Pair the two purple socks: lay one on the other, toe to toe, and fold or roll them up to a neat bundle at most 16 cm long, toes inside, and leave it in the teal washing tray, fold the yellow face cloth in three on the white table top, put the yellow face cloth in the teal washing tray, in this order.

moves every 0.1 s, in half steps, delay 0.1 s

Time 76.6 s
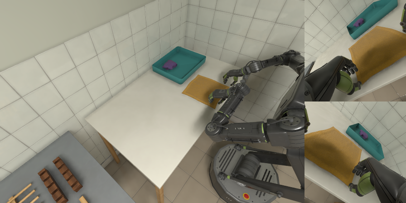C549 R633719478495600504422494562032t515523624i521570626m504571625r488571622l472573609e727675486 L598719434495600503579506438031t515476624i521429625m504430625r488429622l473427609e574695360

R502534496 L502534498
R500528498 L500530498
R500516498 L500518498
hold
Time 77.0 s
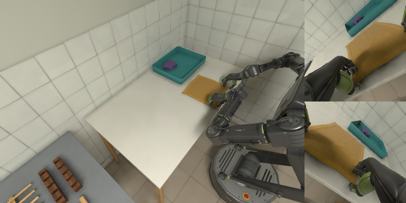C549 R633727478495600504422494562032t515523624i521570626m504571625r488571622l472573609e728678484 L598727434495600504579506438031t515476624i521429625m504430625r488429622l473427609e575697357

R502506498t500501500
hold
Rt500505501i500494500m500496501r500495500l500495500 Lt500497500i500504500m500504500r500505500l500505500
R500504498t500504500 L498502498
R498502500t500505500i500493499m500495500r500495500l501495500 Li500505500m500504500r500505500l500505500
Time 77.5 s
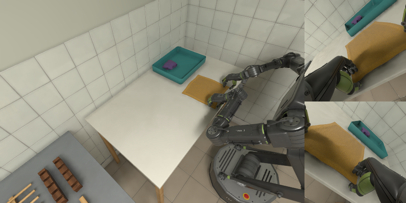C549 R633727478495600504422494562030t515524625i521568626m504569625r488569622l472570609e728678484 L598727434495600504578506438029t515475624i521431625m504432625r488431622l472429609e575698357

R496504502t500506500i500493500m500494500r500495500l501495500 L494502501t500497500i500505500m500504500r500505500l500505500
R494502503i500494500m500494500r500495500l500495500 L494502501i500505500m500504500r500505500l500505500
Rt500505500i500494500m500495500r500494500l500495500 L494502501t500497500i500505500m500504500r500505500l500506500
R496504500t500506500i500493500m500494500r500494500l500495500 L494502501t500497500i500505500m500504500r500505500l500506500
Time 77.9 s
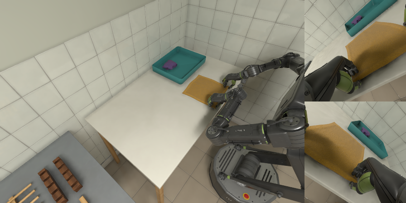C549 R632727479495600504422494562017t515529625i521560626m504562625r488562622l472564609e728678484 L597727435495600504578506438021t515473624i521437625m504437625r488438622l472436609e575697357

R496504502t500506500i500493500m500495500r500494500l500495500 L494502501t500496500i500505500m500504500r500505500l500506500
R496504502t500507499i500493499m500495500r500494500l500495500 L496502500i500505500m500504501r500505500l500506500
R496504500t500507500i500492499m500495500r500494500l500495500 L496502500t500496500i500505500m500503501r500505500l500506500
R498502500t500506499i500493498m500495500r500494500l500495500 L496502500t500496501i500505500m500504501r500506500l500506500
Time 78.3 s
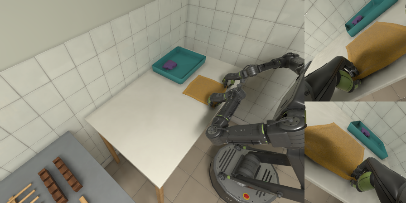C549 R631727480495600504422493562004t515534625i521552626m504554625r488554622l472557609e727678485 L596727436495600504579507439010t515468624i521443626m504443625r488445622l472444610e574697357

R498502500t500507499m500495500r500494500l500495500 L496504500t500496500i500506500m500504500r500506500l500506500
R496504500t500504499i500498500m500495500r500495499l500495500 L496504500t500495500i500506500m500504500r500506500l501505500
Rm500494500l500495500 Lt500493500i500506499m500504500r500505500
Rt501513496i499494498m500498498 Li500506498m500504500
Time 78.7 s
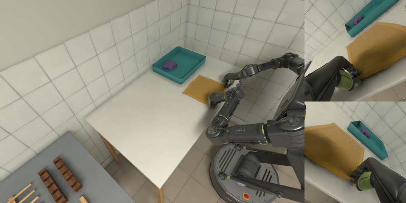C549 R631726480495600504422493562002t515534626i522551626m504550626r488547621l472550609e726679485 L595727436495600505579507438003t515467625i521449626m504448625r487452622l473451610e574697357

Rt502522493i498490496m501496497 Lt500496499m500504500
Rt503528489i498487494m501495496 Li499502499m500505500
Rm501494497 Lt500489497i499504499m500501499
Rt503526490 Lt501480494i499508497m500502498
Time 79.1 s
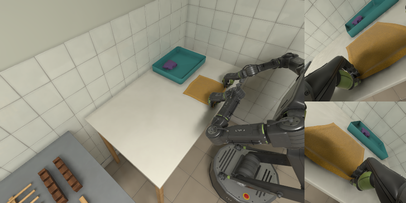C549 R631727480495600504422493562000t514537625i520551626m504551625r488547621l472549609e726679485 L595727436495600504579507438002t515467626i521449626m504451625r487453622l473451610e574697357

R507500495 L505502491t502472490i498512495m500503497
R516494486 L516496482t503472489i498513494m500505497
R524484481498500498500 L523484477498500498500
R524468481497500494500 L524468479496500497500
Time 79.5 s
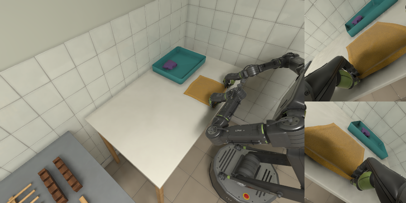C549 R633726478496600504422494562000t514537625i520551626m504551625r488547621l472549609e728677485 L598726434496600504579506438000t514463625i520448626m504449625r487453622l473451610e575698357

R513458488495500493500 L513460488495500495500e494484517
R496462500495500493500 L496464500495500493500t503474490
R491474505495500495500e483486510 L489474505495502495500
R494486503
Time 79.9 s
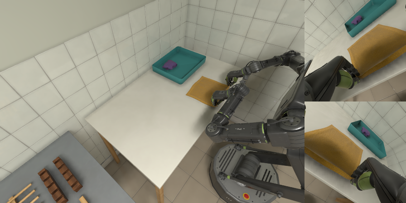C549 R634719477500600500422500562000t514537625i520551626m504551625r488547621l472549609e726674486 L599719434500600500578500438000t514463625i521447626m504449625r487453622l473451610e574694360

hold
hold
Li499515494
hold
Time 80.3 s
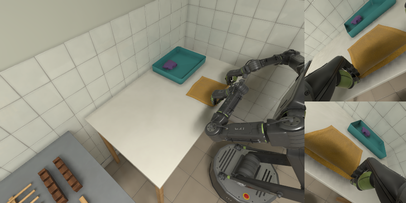C549 R634718477500600500422500562000t514537625i520551626m504551625r488547621l472549609e726674487 L599719434500600500578500438000t514463625i521447626m504449625r487453622l473451610e574694360

R493494505498500496500 L492492503498498496500
R480482515493500489500 L479480513493498489500
R465474526488500483500 L465474526486500484500
R452474536483500478500 L452474536481500478500
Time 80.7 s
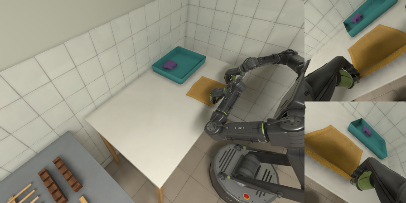C549 R632716479506600496422507562000t514537625i520551626m504551625r488547621l472549609e723674487 L596716436505600496579493439000t514463625i520447626m504449625r487453622l473451610e573693361

R446482541481500476500 L446482539481500474500
R444496541481500474500 L444496541481502474500e489456527
R448512538481500476500 L448514538483502476500e485446526
R452526536483500478500 L452526536483500480500e489448527
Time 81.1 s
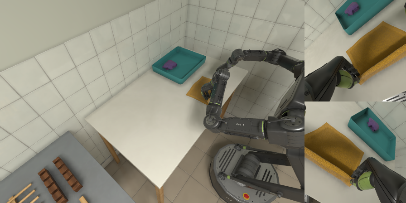C549 R619715489526594480426533559000t514537625i520551626m504551625r488547621l472549609e701674490 L584715445525594479574467441000t514463625i520448626m504449625r487453622l473451610e571683369

R463534529488500483500 L461534527488498483500
R476536519493500489500 L474534519493498489500
R487524510 L487524510497500494500
R496510502 L494510501
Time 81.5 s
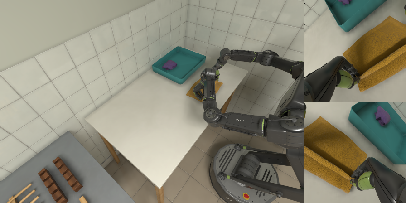C549 R614722494534590473429544556000t515537625i520551626m504551625r488547621l472549609e691675488 L578722450535590473571456444000t514463625i520448626m504449625r487453622l473451610e572680373

hold
hold
hold
hold
R498496500 L496498500r500499500
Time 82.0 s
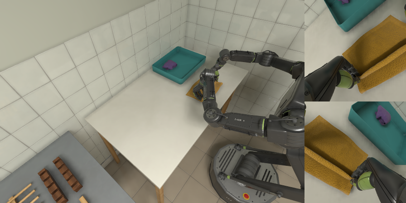C549 R614722494534590474429543556000t515537625i520551626m504551625r488547621l472549609e691675488 L578722450534590473571457444000t514463625i520448626m504449625r487453622l473451610e572680373

R494494503t502516494i501494498m500500499r499505501l499505501 L494496503t503483493i500507497m500499499r499494500l499495500
R492494503t501500498i501507500m500511500r500511501l499515501 L492494503t501499498i501493500m500489501r499483502l497483501
R492494503t500489499i501516500m500518501r499520501l500521500 L492494503t501511499i501484500m500488500r499482501l499477501
R493492505t500486499i500517500m500517500r500515500 L493490505500500502500t501514499i500483500m500486500r501488499l500484500
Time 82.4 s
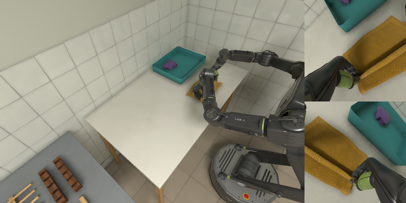C549 R612721495534590474429543556004t515537624i521555626m504557625r487555622l471558610e689675488 L577722451534590473571457444004t515463624i521444626m504443625r486442623l471441610e572679374

R489486507502500504500t500487500i500514499m500509500r501508499l501508499 L491486507503500506500t500513500i500488499m500490500r501492498l502493499
R483474510507500511500t500495501i500505500r501505499l501504499 L483476512507500511500t500505500i500496499r501494499l501498499
R476462517512500515500t500498501m500501501r500505500l501503500 L476464517512500515500t500502501i500499500m500497501r500495500l501498499
R465456524516500518500m500501500 L467456524516500518500
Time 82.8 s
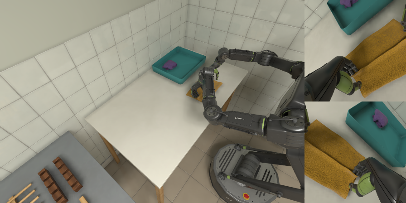C549 R609718497529593477427537557031t515524624i521571625m504570625r488568621l472571609e688673488 L574718454529593476573462443031t515476624i521430625m504431625r488431622l472429610e572676375

R455460531519500522500r500502500 L459458529518500520500
R448474538519500526500 L450472536521500524500
R443488545521500526500 L444488541521500526500
R448500538519500522500 L452500538519500524500
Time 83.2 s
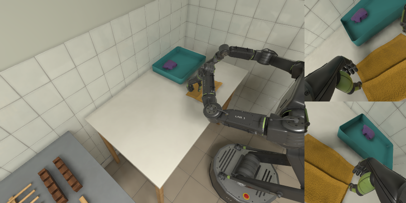C549 R598711506514599489423517561032t515523625i521570626m504570625r488571621l473573609e686673488 L564712462514598489577483439032t515477625i521430626m504430626r487429622l473428609e571673376

R461502529514500518500 L463504529514500518500
R480502515509500511500e496500498 L482504514509500511500e500496502
Le498494500
L500496496
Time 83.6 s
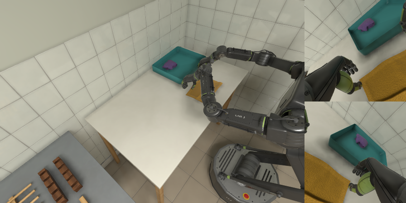C549 R591712512503600498422504562032t515523625i521570626m504570625r488571621l473573609e684673487 L557713468503600498578497438032t515477625i521430626m504430626r487429622l473428609e571673376

hold
hold
hold
R502514496 L500514498
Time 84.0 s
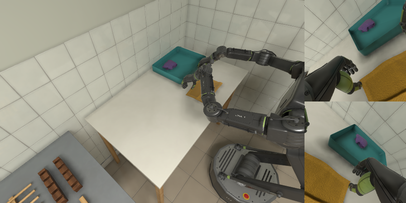C549 R591712512503600498422503562032t515523625i521570626m504570625r488571621l473573609e684673487 L557712467503600498578497438032t515477625i521430626m504430626r487429622l473428609e571673376

R501530494 L500530498
R501540494 L502542498
R501542494 L500544498
R502538496 L500538498
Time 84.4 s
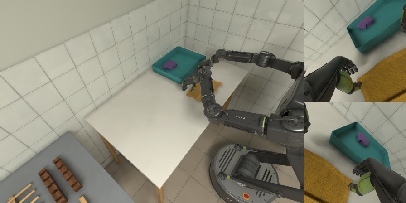C549 R591720511503600498422503562032t515523625i521570626m504570625r488571621l473573609e685677486 L556721468503600498578497438032t515477625i521430626m504430626r487429622l473428609e573677376

R502532496 L502532496
R500526496 L502526496
R500522496 L500522498
R500512496 L502514498
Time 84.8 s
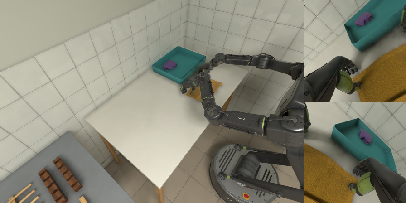C549 R591726511503600498422503562032t515523625i521570626m504570625r488571621l473573609e685679485 L556727467503600498578497438032t515477625i521430626m504430626r487429622l473428609e574679375

Ri500501500 L502504498
hold
R502506498 Lt501500500
Rt501506500i500495500m500495500r500495500l500496500 Lt501493500i500506500m500506500r500505500l500505500
R503504496
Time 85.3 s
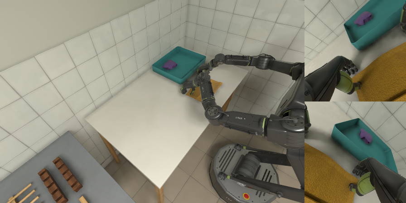C549 R591727511503600499422503562032t514523625i521570625m504570625r488571621l473573609e685680485 L556727467503600498578497438031t514477625i521430626m504430626r487430622l473428609e574680376

R503502496t501507500i500494500r500495500l500495500 L502502496i500506500m500506500r500505500l500505500
R505502495t501507500i500494500m500495500r500495500l500495500 L503502494t501493500i500506500m500506500r500505500l500505500
R505502495t501506499i500494500r500495500l500495500 L503502494i500506500m500506500r500505500l500505500
R505502495t500507499i500494500m500495500r500495500l500494500 L503502494t500493499i500506499m500506499r500505500l500505500
